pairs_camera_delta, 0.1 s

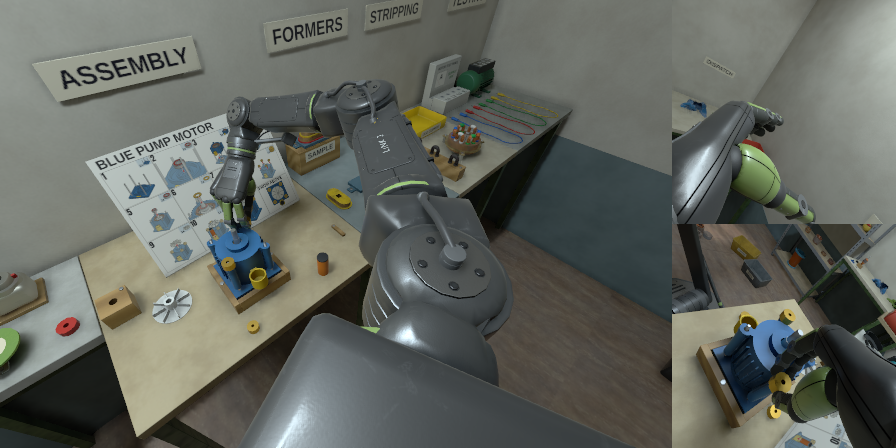R -205 -10 667, -2 75 66, -27 63 -73, 15, tips 10 32 124, 25 60 125, 6 64 125, -10 42 56, -22 42 51. L -516 160 -136, -75 -35 56, 66 -29 70, 96, tips 15 12 123, 21 -106 124, 4 -106 125, -13 -107 122, -28 -104 102. Base. Head -65 45. Camera 1427, 0 -70 -71

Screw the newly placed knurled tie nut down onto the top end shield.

R: position x=-3 y=-1 z=+0 rotation rx=+0.0 ry=+0.0 rz=+0.4 grip=-14 thumb thumb_x=+6 thumb_y=+14 thumb_z=-4 index index_x=-2 index_y=-7 index_z=-2 middle middle_x=+0 middle_y=-7 middle_z=-3 ring ring_x=+0 ring_y=+0 ring_z=+0 little little_x=+1 little_y=+0 little_z=+0 | L: position x=+0 y=+0 z=+0 rotation rx=+0.1 ry=+0.0 rz=+0.0 | base forward=+0 left=+0 turn_left=+0.0
